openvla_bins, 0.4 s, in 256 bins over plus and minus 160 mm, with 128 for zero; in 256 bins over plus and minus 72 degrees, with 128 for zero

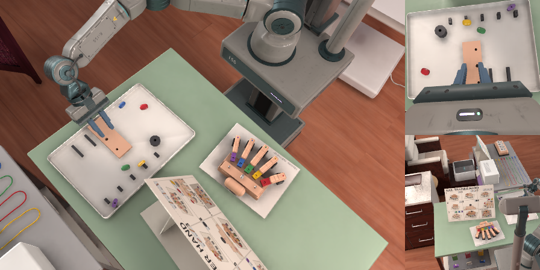R -295 -17 1081, 34 68 65, -68 65 -33, 27. Base. Camera 1904, 7 -40 -91

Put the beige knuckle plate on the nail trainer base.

137 145 142 128 128 128 152 128 128 128
